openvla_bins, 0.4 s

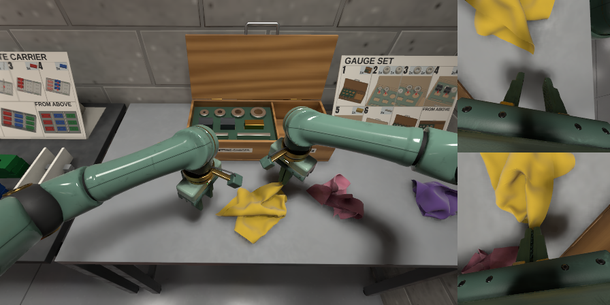R 159 77 627, 0 64 77, -68 -56 47, 2. L -66 124 576, -1 65 76, -54 64 -55, 33. Base. Head 0 50. Camera 603, 0 -64 -77

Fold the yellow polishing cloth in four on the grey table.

128 128 128 128 128 128 11 156 139 138 128 149 151 77 128 128 128 128 128
